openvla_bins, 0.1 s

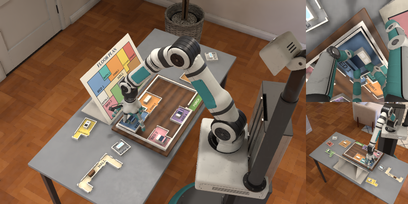R -110 83 1857, 0 66 75, 50 -65 57, 34, tips 0 -24 147, 90 -29 145, 15 21 146, -15 21 146, -89 -28 145. Base. Camera 1505, 0 -67 -75

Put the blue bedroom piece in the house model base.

127 129 129 128 127 129 31 128 128 128 128 128 128 129 127 128 128 128 128 128 128 128 128 128 128
